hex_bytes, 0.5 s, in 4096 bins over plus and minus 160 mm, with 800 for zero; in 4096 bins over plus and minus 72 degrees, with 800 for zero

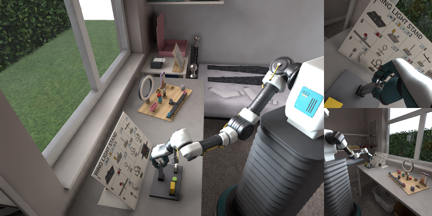R -47 857 613, 0 100 0, -98 0 18, 14, tips 12 31 124, 25 56 124, 3 64 126, -9 40 59, -21 39 53. Base. Camera 1002, -3 63 78, 100 4 0

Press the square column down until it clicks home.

7FD80573180080080084981F7598037F991080E8238967FC7F180883F7FE7FF8227FF8017FF
